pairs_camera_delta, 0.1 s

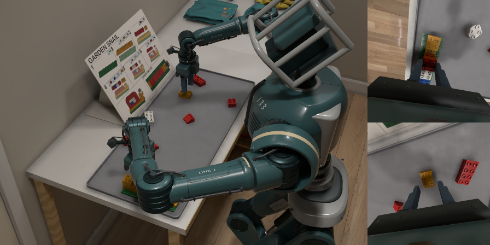R 15 -146 1904, 1 76 65, 45 -58 68, 46. L -134 173 1503, 0 76 65, 43 -58 69, 30. Base. Camera 1188, -1 -76 -65

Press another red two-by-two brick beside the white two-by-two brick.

R: position x=+0 y=+0 z=+0 | L: position x=+1 y=+4 z=+2 grip=-12 | base forward=+0 left=+0 turn_left=+0.0
